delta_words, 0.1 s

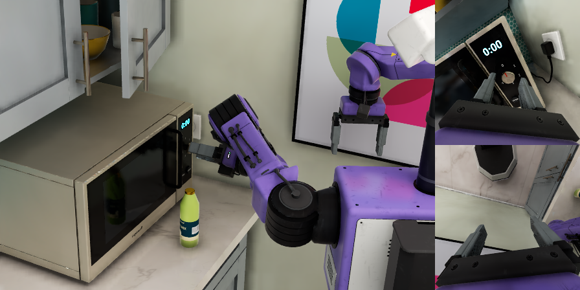R 348 747 1511, 0 100 0, -100 0 0, 94. L -26 876 1730, -90 0 43, 34 63 70, 50. Camera 1875, 1 44 90, 100 -3 0

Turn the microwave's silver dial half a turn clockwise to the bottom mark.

R right 0 L left 14 up 1 away 7 tipaway 9 tipright 4 close 4
